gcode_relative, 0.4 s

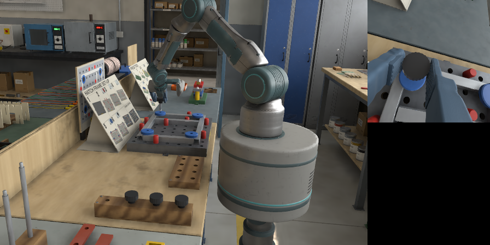R 627 -373 148, 21 -68 -70, -95 -30 0, 38. Base. Camera -217 1200 598, 40 -86 -31, -90 -43 2

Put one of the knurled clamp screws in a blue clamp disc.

G91 G1 X1.1 Y1.1 Z1.1 A-3.4 B-1.6 C0.0 S28.9
